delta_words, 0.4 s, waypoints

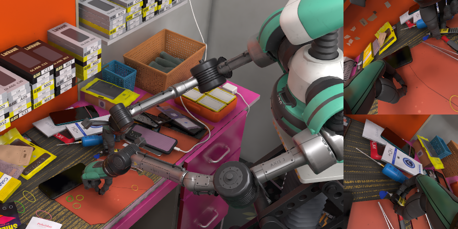R -107 1224 1431, 1 100 -8, -26 8 96, 20, tips 15 30 124, 23 64 125, 6 64 125, -9 40 59, -21 40 54. L -122 1220 1242, 1 100 0, 86 -1 -51, 0, tips 16 -37 123, 16 -55 124, 6 -45 64, -10 -42 57, -22 -41 52. Camera 1240, 5 60 80, 100 -8 0

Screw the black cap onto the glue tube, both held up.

R left 12 up 10 near 3 tipaway 0 close 15t501507498i499496499m500496499r500501498l500501498 L up 33 tipaway 0 open 1t501497499i501504499m500500500r499501500l501500500
